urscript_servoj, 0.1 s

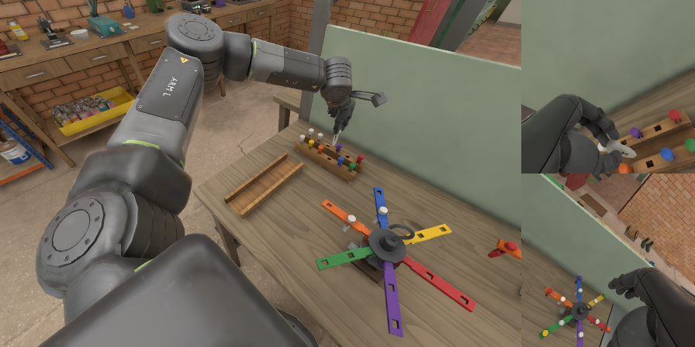R joints 118 53 -60 98 -94 112 -138, 415 -286 510, 0 0 -100, 100 0 0, 96, tips 15 -12 123, 21 106 124, 4 106 125, -13 107 122, -28 104 102. L joints 108 42 -120 84 -108 50 -119, 619 274 169, 1 0 -100, -99 -15 0, 11, tips 16 -34 124, 24 -60 125, 6 -60 126, -9 -40 59, -21 -40 53. Torso joints 319. Base. Head 45 48. Camera 59 56 587, 45 47 -76, 71 -71 -2
servoj([2.0635, 0.9292, -1.0555, 1.7077, -1.6328, 1.9538, -2.4031]) # right
rq_move(0) # right
set_thumb([0.015, -0.012, 0.123]) # right
set_index([0.021, 0.106, 0.124]) # right
set_middle([0.004, 0.106, 0.125]) # right
set_ring([-0.013, 0.107, 0.122]) # right
set_little([-0.028, 0.104, 0.102]) # right
servoj([1.8916, 0.7355, -2.0923, 1.4593, -1.8912, 0.8773, -2.0770]) # left
rq_move(226) # left
set_thumb([0.016, -0.034, 0.124]) # left
set_index([0.024, -0.060, 0.125]) # left
set_middle([0.006, -0.060, 0.126]) # left
set_ring([-0.009, -0.040, 0.059]) # left
set_little([-0.021, -0.040, 0.053]) # left
set_torso([0.319])
set_base([0.000, 0.000, 0.0000])
set_head([0.7859, 0.8387])

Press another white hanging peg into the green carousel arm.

servoj([2.0632, 0.9285, -1.0559, 1.7069, -1.6338, 1.9529, -2.4039]) # right
servoj([1.9556, 0.7296, -2.0982, 1.6732, -1.9900, 1.0577, -1.7516]) # left
rq_move(255) # left
set_thumb([0.016, -0.047, 0.120]) # left
set_index([0.023, -0.055, 0.124]) # left
set_middle([0.006, -0.053, 0.123]) # left
set_ring([-0.009, -0.041, 0.057]) # left
set_little([-0.021, -0.041, 0.052]) # left
set_base([0.000, 0.000, -0.0001])
set_head([0.7839, 0.8381])
